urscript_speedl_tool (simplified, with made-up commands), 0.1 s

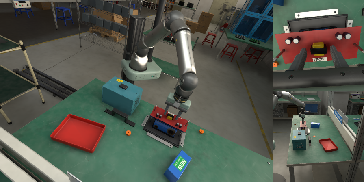R 283 517 471, 0 100 0, -90 0 44, 55. Base. Camera 662, 11 63 77, 98 -17 0

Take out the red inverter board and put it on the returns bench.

speedl(in_tool([-0.009, -0.001, 0.039, 0.00, 0.00, 0.00]), a=5)
rq_move(128)
set_base([0.000, 0.000, 0.00])
